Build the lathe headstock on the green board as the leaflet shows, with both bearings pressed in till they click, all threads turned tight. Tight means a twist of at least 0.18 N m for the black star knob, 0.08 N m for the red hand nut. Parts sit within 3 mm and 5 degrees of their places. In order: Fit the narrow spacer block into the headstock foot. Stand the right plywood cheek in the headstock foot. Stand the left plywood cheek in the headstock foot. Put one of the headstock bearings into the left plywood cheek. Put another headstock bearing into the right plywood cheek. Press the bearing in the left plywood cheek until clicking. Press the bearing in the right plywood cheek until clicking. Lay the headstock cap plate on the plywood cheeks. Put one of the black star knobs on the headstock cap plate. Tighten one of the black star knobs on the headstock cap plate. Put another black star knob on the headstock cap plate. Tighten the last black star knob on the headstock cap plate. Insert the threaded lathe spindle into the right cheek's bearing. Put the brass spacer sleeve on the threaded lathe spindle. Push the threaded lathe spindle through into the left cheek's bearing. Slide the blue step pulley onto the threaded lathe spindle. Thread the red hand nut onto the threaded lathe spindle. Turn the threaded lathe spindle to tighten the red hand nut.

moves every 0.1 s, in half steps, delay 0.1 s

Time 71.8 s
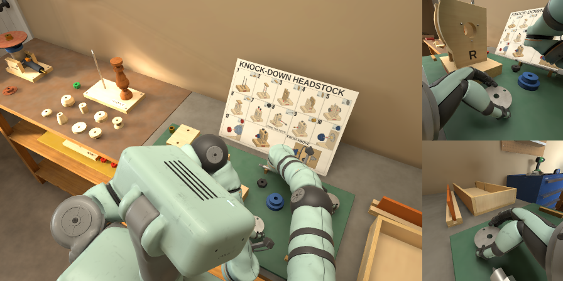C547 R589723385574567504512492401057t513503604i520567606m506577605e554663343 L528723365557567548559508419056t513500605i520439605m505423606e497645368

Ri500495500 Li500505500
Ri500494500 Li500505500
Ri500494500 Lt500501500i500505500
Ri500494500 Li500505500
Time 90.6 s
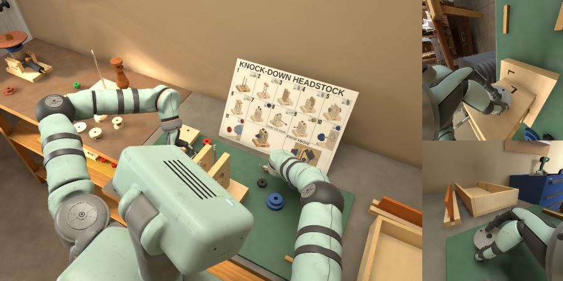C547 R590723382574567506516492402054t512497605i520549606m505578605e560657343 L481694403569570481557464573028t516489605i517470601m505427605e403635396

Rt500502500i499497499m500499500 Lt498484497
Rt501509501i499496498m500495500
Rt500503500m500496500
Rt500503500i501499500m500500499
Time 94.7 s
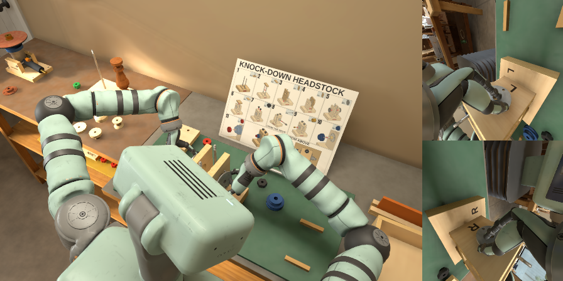C547 R510695384454566559452538421030t513510605i517531601m506575606e584675325 L482695403572568483553463576028t516490605i517470601m505427605e402636396

R495498497505512507500 L503496490496486494500
R495498497503508504500 L504498493497490496500
R496498498 L503498495
R496498498 L501498494
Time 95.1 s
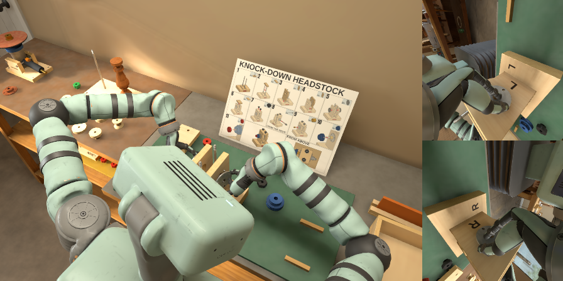C547 R509695385456561566445540426031t513510605i517531601m506574606e585679322 L483695402576564488545463581028t516489605i517470601m505427605e399637394

R495500497500498500500 L502498492500502500500
R494498499499494497500 L501496494502508501500
R495498502497488496500t500515498 L504494497503512504500t497484498
R496498504496484496500 L505494498504514506500
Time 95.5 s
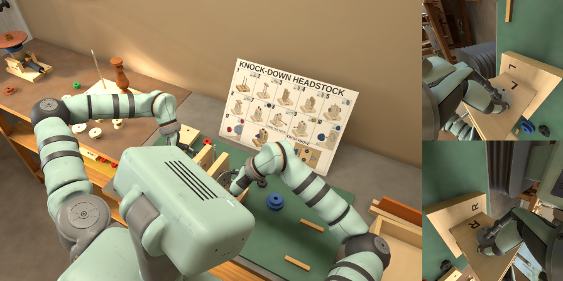C547 R509695385454562564448540424031t513509604i517531601m507573606e584679323 L483695401575565486548462579028t518489605i517470601m505427605e399637395

R496496504498486495500 L507494499504514504500
R499496502499492497500
L504496497502504501500
hold
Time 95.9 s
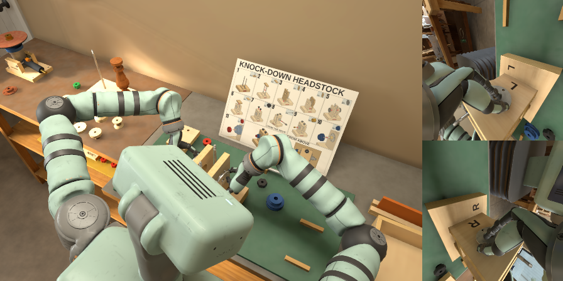C547 R508695386450564559455539419030t514510604i517531601m506574606e583675326 L484695401572567481555462575028t517489605i517470601m505427605e403637396

hold
L500498496500500500500t496484497
L497498496
L496498496510502498500
L495498493519504498500
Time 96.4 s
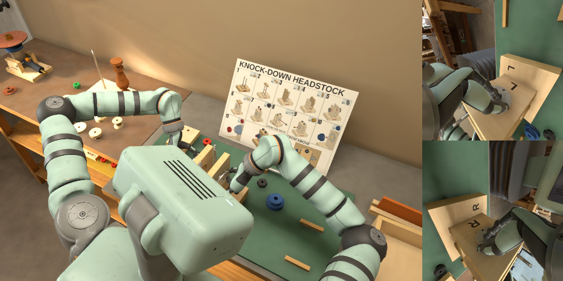C547 R508695386450564559455539419030t514510604i517531601m506574606e583675326 L483695401572567481555462574028t516490605i517470601m505427605e403637396

R500496496 L499496493513504500500
L504496493
L505498494502502501500
hold
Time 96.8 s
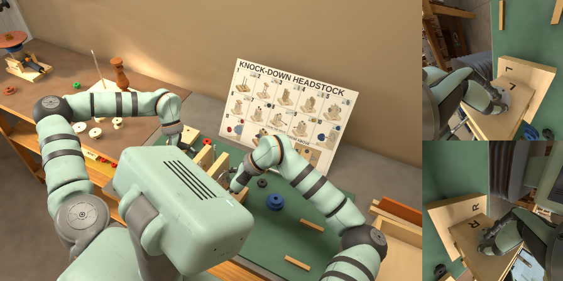C547 R508695386450564559455539420030t514510604i517531601m506574606e583675326 L483695401572568485557456569029t515490605i517470601m505428605e401635395

L504496496
L506496496
L504496496500494500500
L504496493498486499500
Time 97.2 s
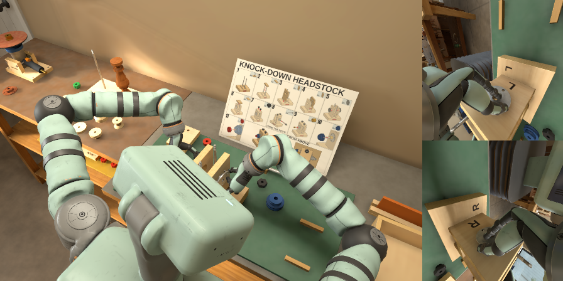C547 R508695386451564559455539420030t514510604i517531601m506574606e583675326 L484695401571569485557455569028t515490605i517470601m505428605e402635396

L503496490499484497500
L501498489499486497500
L499496493501492498500
L501496494500496500500
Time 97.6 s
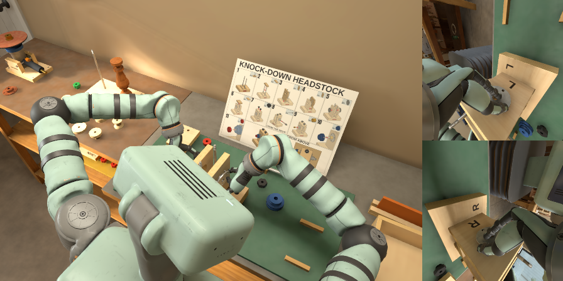C547 R508695386450564559455539420030t514510604i517531601m506574606e583675326 L484695400573568492550455574028t515490605i517470601m506428605e399636394

L503496495
hold
hold
R499496497499498497500t498515499m499484496
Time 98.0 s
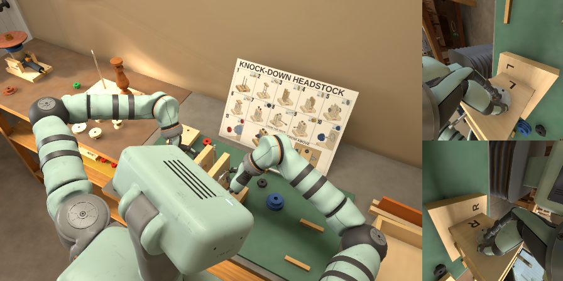C547 R508695386450564559455539419030t514510604i517531601m506574606e583675326 L484695400573568494548456576029t514490605i517470601m506428605e399636394

hold
R501494498497496496500
R501494498495494493500 Lt500483498
R501494498495494493500t500516498m499485497
